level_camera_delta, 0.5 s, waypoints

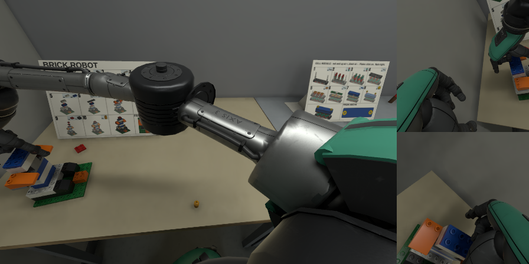R -446 342 232, 13 99 4, -96 13 -23, 71, tips 15 -12 123, 15 105 124, 6 44 74, -10 40 66, -21 39 60. L -478 191 70, 1 100 0, 63 -1 -78, 21, tips 15 -21 124, 15 -72 125, 7 -43 74, -10 -40 66, -22 -39 60. Base. Head -34 40. Camera 488, 4 70 72, 100 -5 0

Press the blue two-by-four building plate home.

R500467500500503500467t500527501i500482501m500500500r500500500l501500499 L500500500500500500501t500500500i500500500m500500500r500500500l500500500 B500500500 E501500
